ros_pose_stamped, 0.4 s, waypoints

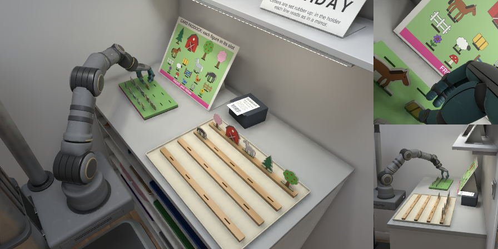R 511 366 59, 7 -2 -100, 99 -12 7, 15, tips 13 26 105, 17 53 106, 3 53 105. Base. Camera 37 -617 769, 43 59 -68, 80 -59 -1
pose: {position: {x: 0.5109, y: 0.3661, z: 0.0594}, orientation: {x: 0.747, y: 0.664, z: 0.019, w: 0.028}}
gripper: {position: 0.0146}
thumb: {thumb_x: 0.0127, thumb_y: 0.0261, thumb_z: 0.1048}
index: {index_x: 0.0174, index_y: 0.0533, index_z: 0.1056}
middle: {middle_x: 0.0032, middle_y: 0.0533, middle_z: 0.1051}
base: {forward: 0.0000, left: 0.0000, turn_left: 0.000}

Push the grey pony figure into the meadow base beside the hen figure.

pose: {position: {x: 0.5189, y: 0.3030, z: 0.1026}, orientation: {x: 0.741, y: 0.670, z: 0.019, w: 0.029}}
gripper: {position: 0.0147}
thumb: {thumb_x: 0.0128, thumb_y: 0.0261, thumb_z: 0.1048}
index: {index_x: 0.0174, index_y: 0.0534, index_z: 0.1056}
middle: {middle_x: 0.0032, middle_y: 0.0534, middle_z: 0.1051}
base: {forward: 0.0002, left: -0.0001, turn_left: 0.000}
